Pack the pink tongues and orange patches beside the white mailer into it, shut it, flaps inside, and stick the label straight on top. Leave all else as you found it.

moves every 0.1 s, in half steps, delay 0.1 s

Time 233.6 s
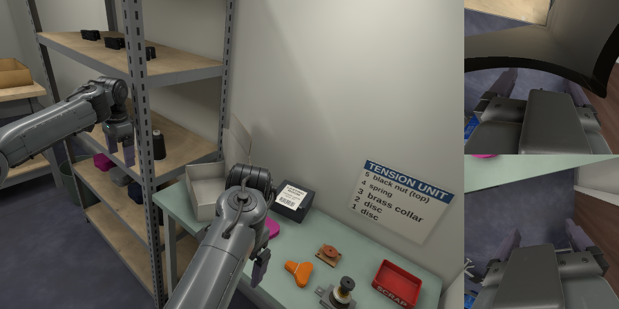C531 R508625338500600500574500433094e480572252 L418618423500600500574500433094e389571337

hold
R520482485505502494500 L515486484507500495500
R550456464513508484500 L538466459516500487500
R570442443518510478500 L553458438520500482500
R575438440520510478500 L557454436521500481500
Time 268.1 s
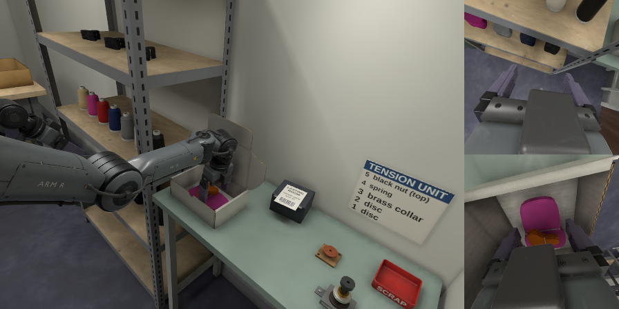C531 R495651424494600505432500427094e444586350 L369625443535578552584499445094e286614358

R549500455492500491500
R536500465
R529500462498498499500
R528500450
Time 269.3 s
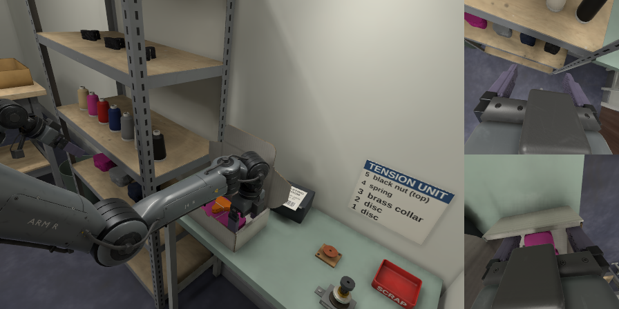C531 R518651389500600500433500426094e450598330 L369625443535578552584499445094e286614358

hold
hold
hold
hold
R495460503498498499500
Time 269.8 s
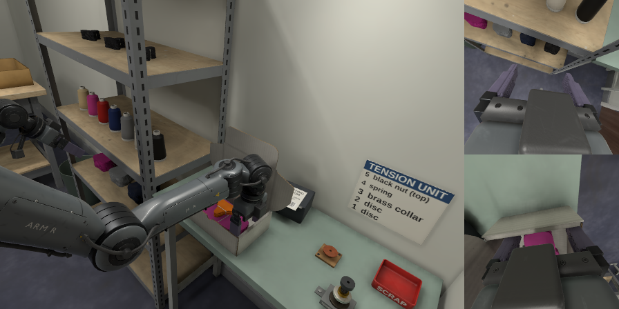C531 R518652388500600500433500426094e450598330 L369625443535578552584499445094e286614358

R488424506500492497491
R482430503498476493500
R476458498496460489481
R474478494497450487500
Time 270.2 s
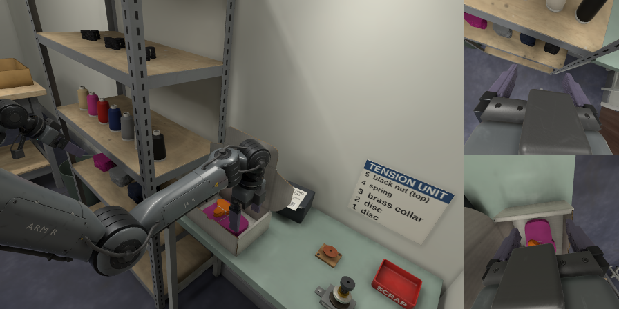C531 R516640389503600499440501420094e450599327 L369625443535578552584499445094e286614358

R475488495496446486476
R481492498494444485500
R486494499495444483489
R489496501495444483500
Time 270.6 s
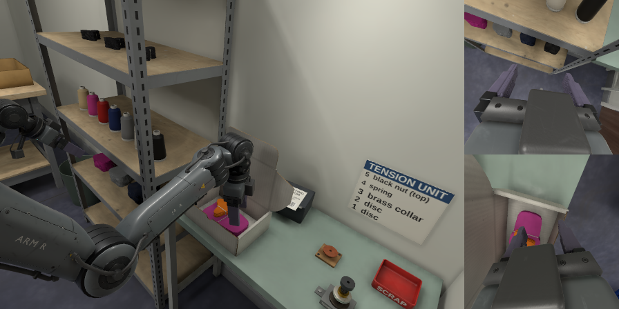C531 R510636388516599500482503402059e446605319 L369625443535578552584499445094e286614358

R490498500495444483489
R492498501495446483500
R492498501494446482489
R490494500494446482500
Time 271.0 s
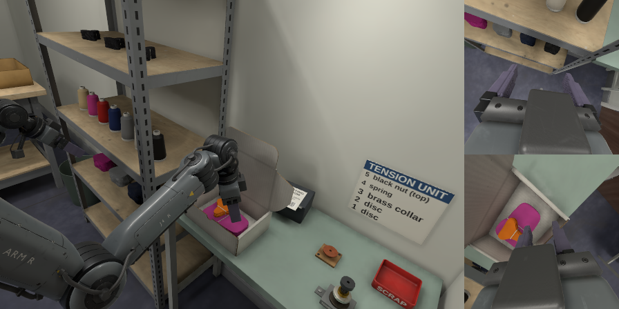C531 R508635388528596506525499403037e443608312 L369625443535578552584499445094e286614358

R487492500493450484500
R490496500495468491500
hold
hold
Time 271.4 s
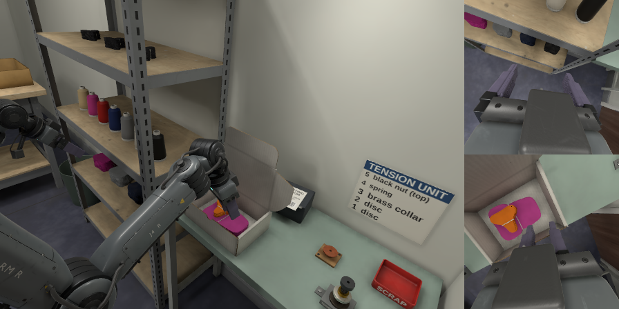C531 R506634388534593511552491415032e442610308 L369625443535578552584499445094e286614358

Re507498495
R496496499498490496500
R484488497493468489500
R471478492489452486500
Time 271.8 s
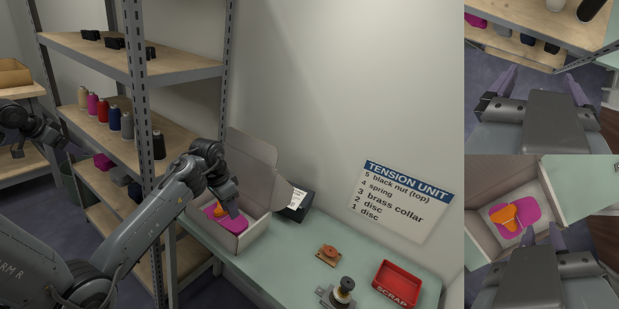C531 R505633388536593512557489419032e442610306 L369625443535578552584499445094e286614358

R460470488487446484500
R450462485487444487500
R437450479485444490500
R443456482485456493500e469510490
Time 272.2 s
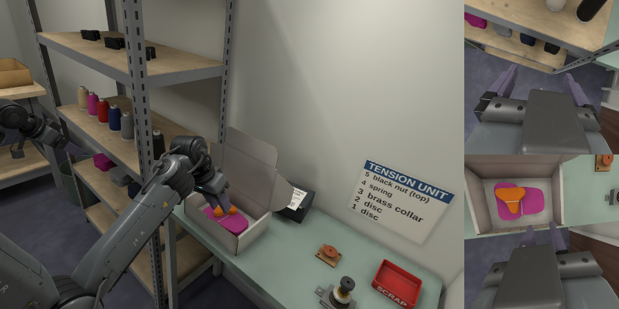C531 R497627386539590518580476446032e438612301 L369625443535578552584499445094e286614358

R471478492493478496500e489504494
hold
hold
hold
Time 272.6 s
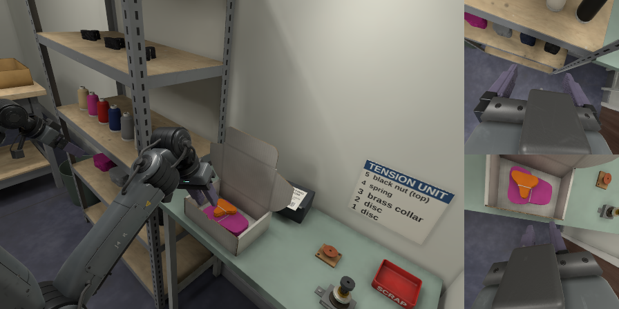C531 R489621383538590521589470465032e434613300 L369625443535578552584499445094e286614358

R500500500
hold
B500493497
B499481492
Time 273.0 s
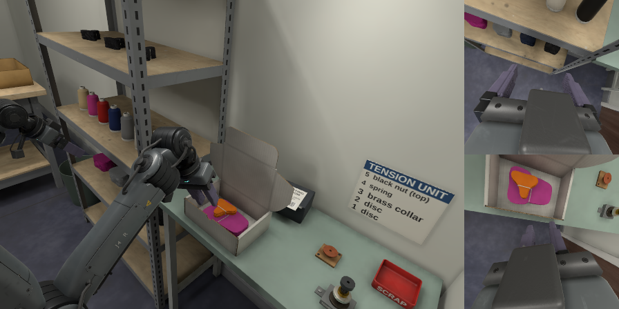C531 R490621383538590521589470465032e434613299 L369625443535578552584500445094e287614358

B498467486
B497455480
B497446476
B496442474
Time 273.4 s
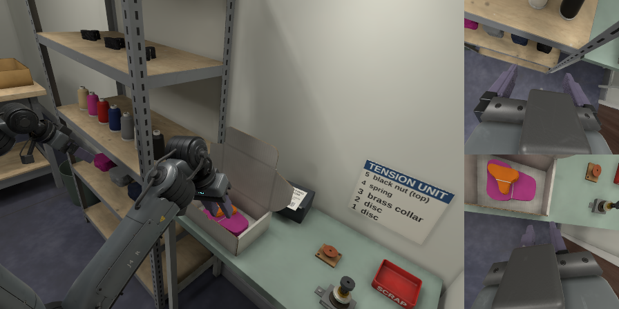C531 R505621367539590519587470460032e448613283 L388625433538578551581499441094e304614350

B496441474
B496444475
B497450478
B498460483
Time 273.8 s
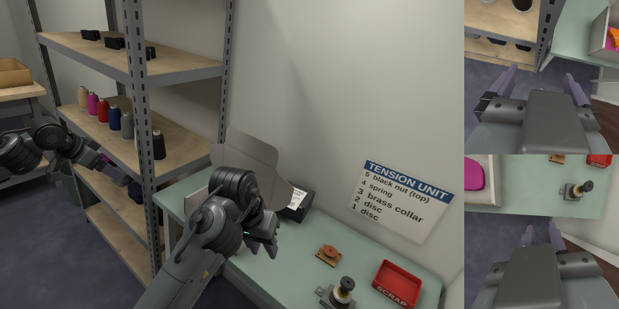C531 R529621339541590515583470454032e464613261 L417625413541578547576499435094e326614339

B498473488
B499488494
hold
hold
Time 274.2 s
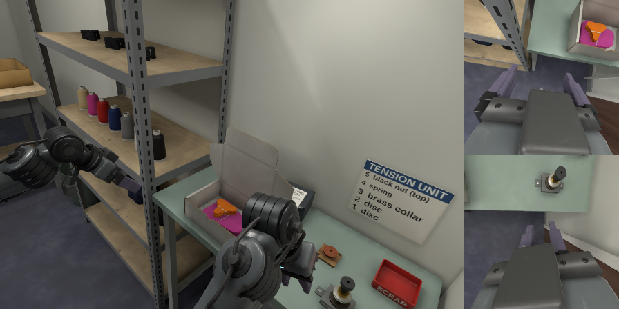C531 R538621327541590514582470451032e469613254 L428625405543578546574499433094e332614336

hold
hold
hold
hold
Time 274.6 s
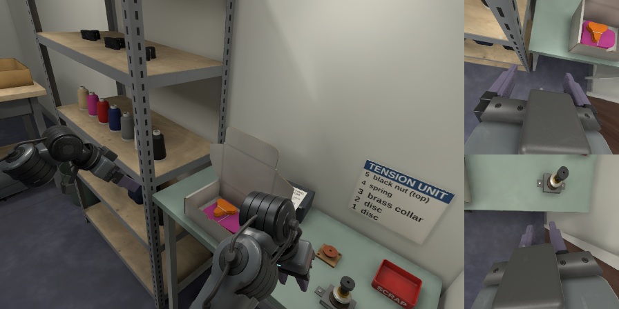C531 R537621328541590514582470451032e469613254 L427625406543578546574499433094e332614335

R513506529502482494500 L538478510508520506488
R527510556504464488500 L577458519516540515477
R533502571506458487500 L591452528518546520500
R526494573503456490500 L584456533515546523465
